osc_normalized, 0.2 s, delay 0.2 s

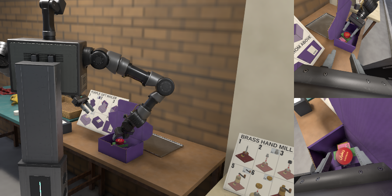R 214 -363 97, 61 33 -72, 47 -88 0, 71. L 342 -148 226, -33 -72 -62, -91 41 0, 45. Base. Camera -1390 -499 787, 97 -1 -25, 0 -100 5

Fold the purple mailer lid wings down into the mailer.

[-0.140, -0.001, 0.135, 0.000, 0.000, 0.000, -0.28, 0.000, 0.000, 0.000, 0.000, 0.000, 0.000, 0.18, 0.000, 0.000, 0.000]
